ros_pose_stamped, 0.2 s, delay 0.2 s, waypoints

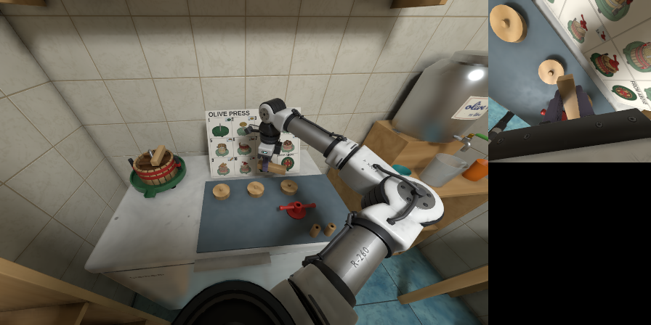R 712 -164 124, 0 -1 -100, 87 -49 1, 25. Base. Head -8 41. Camera 254 -12 553, 75 -11 -65, -14 -99 0
pose: {position: {x: 0.7121, y: -0.1644, z: 0.1243}, orientation: {x: 0.862, y: 0.507, z: -0.001, w: 0.003}}
gripper: {position: 0.0249}
base: {forward: 0.0000, left: 0.0000, turn_left: 0.000}
head: {pan: -0.140, tilt: 0.714}

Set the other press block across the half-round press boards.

pose: {position: {x: 0.7371, y: -0.0515, z: 0.1488}, orientation: {x: 0.721, y: 0.693, z: 0.002, w: 0.002}}
gripper: {position: 0.0000}
base: {forward: -0.0003, left: -0.0003, turn_left: 0.000}
head: {pan: -0.146, tilt: 0.714}
